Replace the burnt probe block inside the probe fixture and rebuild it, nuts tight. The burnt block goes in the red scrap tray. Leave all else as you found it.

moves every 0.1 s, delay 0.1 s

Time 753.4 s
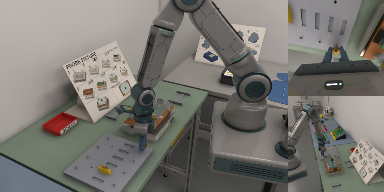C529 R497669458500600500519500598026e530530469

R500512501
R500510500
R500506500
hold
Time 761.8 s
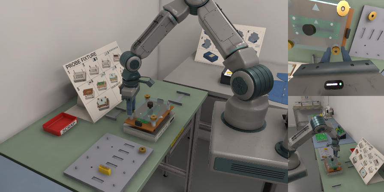C529 R485655499501600500471500404035e549540523

R500500499499562500500
R500500500500562499500e494487479
R500500500500562499500
R500500499499563499500
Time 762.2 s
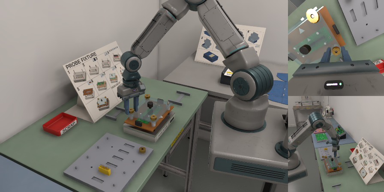C529 R485655499500600500408500460035e546535514

R500500499499563499500
R500500500500563499500
R500500501500562499500
R500500500500562500500
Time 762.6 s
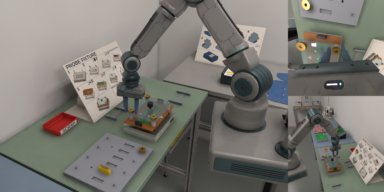C529 R485655499500600500407501537035e544531506

R500500500500563500500
R500500500500563499500
R501500500499562499500
R500500500499562500500e494497482
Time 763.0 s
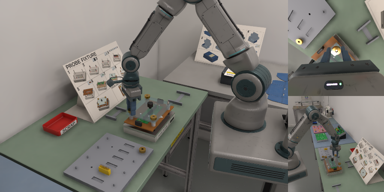C529 R485655499500600500482500598035e540528494

R500500500500563500500
R501501500500563499500
R501501500500562499500
R500500500500562499500
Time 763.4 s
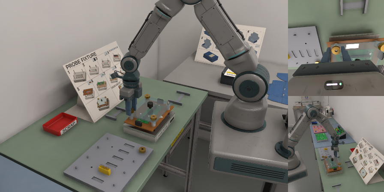C529 R485655499500600500557500582035e538527488

R500500500500562500500
R500500500500563500500
R501500500500563500500
R500500500500562500500e494502483
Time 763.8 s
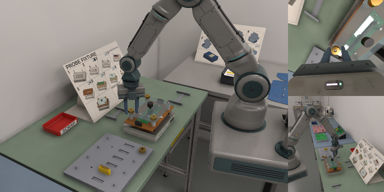C529 R485655499500600500600500496035e535527476

R500501500500562500500
R500501501499563499500
R501500500499563499500
R500500500500562500500
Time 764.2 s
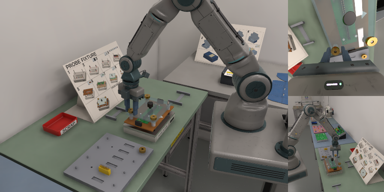C529 R485655499501600500559499419035e532529469

R501500500501562500500
R501501500501560499500
R500500500500548499500
R500500500500532500489
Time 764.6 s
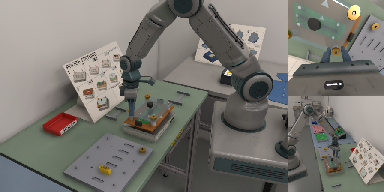C529 R486655499501600500486500401035e529530462

R500500501500516500500
R500500500500502500496
R500500500500476500500
R500500500500452500500
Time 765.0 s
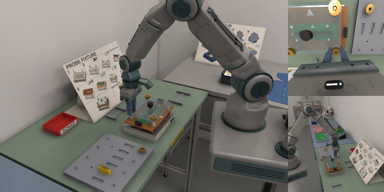C529 R485655499501600500462500408026e529531460

R500500500500439501500
R500499499500437501500
R500499499500437500500e509493525
R500499499500437500500
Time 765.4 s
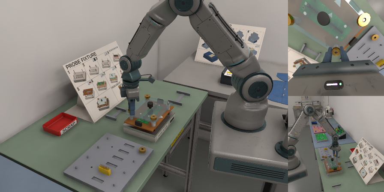C529 R485655500500600501544500410026e532528469

R500499498499437500500
R500499498499437500500
R500498497499437500500
R501498497499437500500
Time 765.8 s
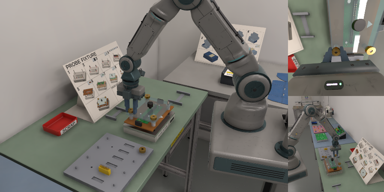C529 R485655500500600501595500467026e534527476

R501498497500437500500
R502498497500437500500
R502498497500437500500
R502497497499437500500
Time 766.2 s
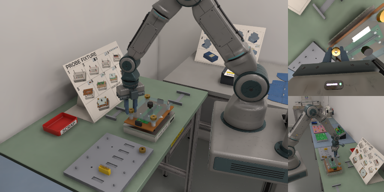C529 R485655500500600501578499563026e537527486

R503497498499437500500
R503497498500437500500
R503497499500437500500
R503497499500438500500
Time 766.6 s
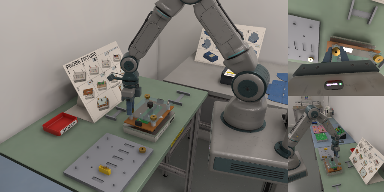C529 R485656500499600500499500600026e540528495

R503497499501438500500
R503496500501437500500e509506524
R502496500501437500500e510507526
R502496501501437500500
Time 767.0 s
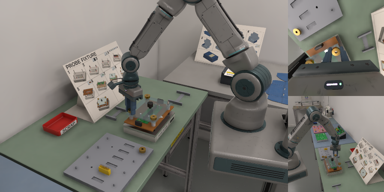C529 R485656499500600500421500562026e543531504

R502496501501437500500
R501496502501438501500
R501495502500438501500
R500495502500437501500
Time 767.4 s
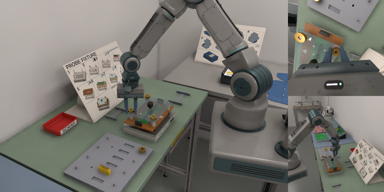C529 R485656499501600500401501488026e545534511

R499495502501437501500
R499495502501440501500
R499495502500452501500
R498495501500468501514
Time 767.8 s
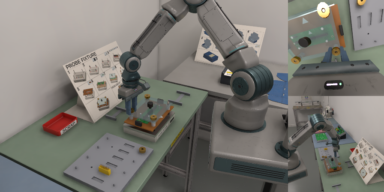C529 R486656499502600500454501411026e548541522

R498495501500484501508
R498496501500494501500
hold
hold
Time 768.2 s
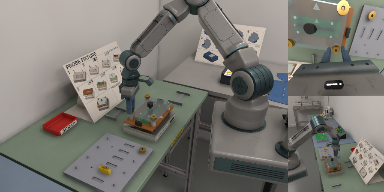C529 R485654500501600500474500403034e549541524

R501500500
hold
hold
hold
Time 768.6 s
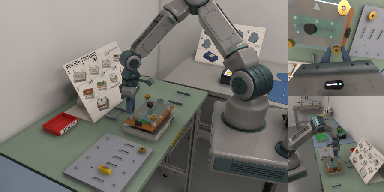C529 R485654500501600500474500403034e549541524

R500500499500525500500
R500500499500550500500e496488484
R500500499500562500500
R500501500499563500500
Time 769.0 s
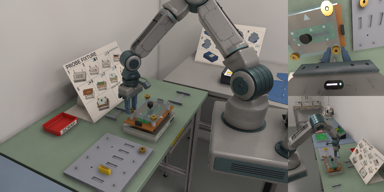C529 R485655499500600500435500424034e549539520

R500500500499563499500
R500500499499562499500
R500500499500562499500
R500500500500563499500
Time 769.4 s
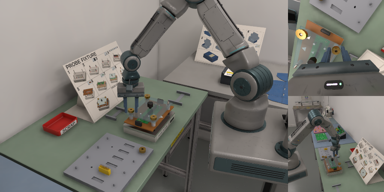C529 R485655499500600500401500515034e545532509

R500500500500563500500
R500500500500563500500
R501500500499562499500
R500500500499562499500
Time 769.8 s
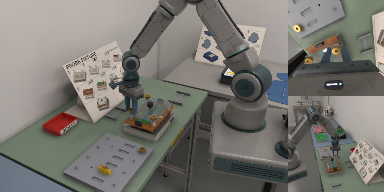C529 R485655499500600500450500587034e542529499

R500501500500562499500
R500500500500563499500e494496481
R500500500500563500500
R501500501500563500500
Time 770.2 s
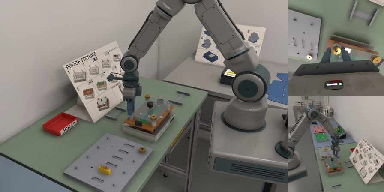C529 R485655499500600500526500597034e540528492

R501501499500562499500
R500501499500562499500
R500500500500562500500
R501500501500563500500
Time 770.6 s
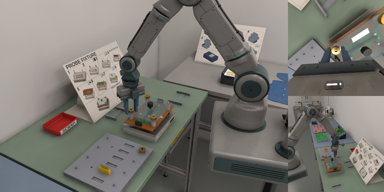C529 R485655499501600500592499540034e537527483

R501500500500563500500
R500501500500562500500
R500501500500562500500
R501501500499563499500e494503483
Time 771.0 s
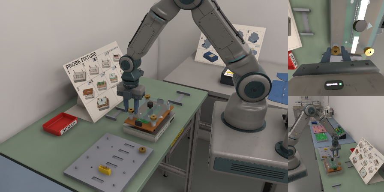C529 R485655499500600500589500454034e534527474

R501500500500563499500
R500500500500563500500
R500500499500562500500
R501501500500560500500
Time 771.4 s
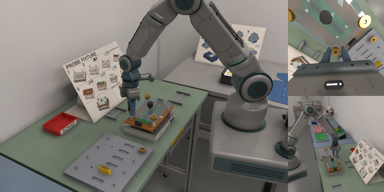C529 R485655499500600500507500400034e531529464

R500500501500547500500
R500500500500532499489
R500500500500517499500
hold
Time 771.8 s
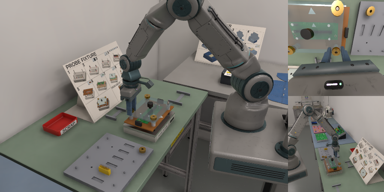C529 R485655499501600499459500409026e529531459

hold
R500500500501495500500
R500500500500475500496
R500500500500454501500
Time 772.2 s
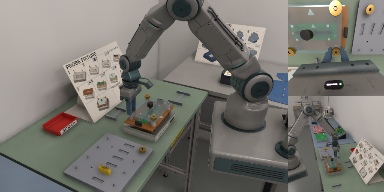C529 R485655499501600500469501405026e529531460

R500500500500442501500
R500499499500439501500
R499499499499439500500e509494525
R500499499499439500500
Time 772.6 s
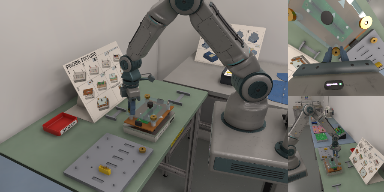C529 R485655500501600501551500414026e532528468

R500498498500439500500
R500498498500439500500
R500498497499439500500
R501498497499439500500
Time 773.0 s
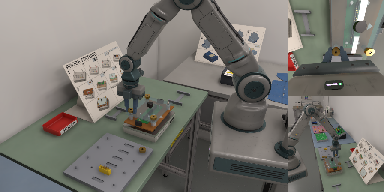C529 R485655500500600501599500483026e535527477

R501497497499438500500
R501497497499439500500
R502497497500439500500
R502497497500439500500
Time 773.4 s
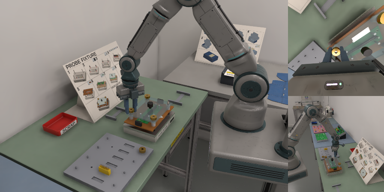C529 R485655500500600501576499564026e537527485

R503496497500439500500e509500524
R503496498499439500500
R503496498500439500500
R503496499500439500500
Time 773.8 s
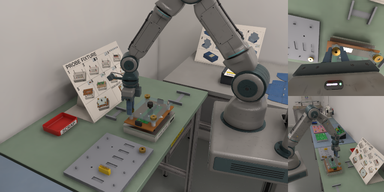C529 R484655500499600500511500599026e540527492

R503495499500439499500
R503495500501439500500
R503495500501439500500
R502495500501439500500
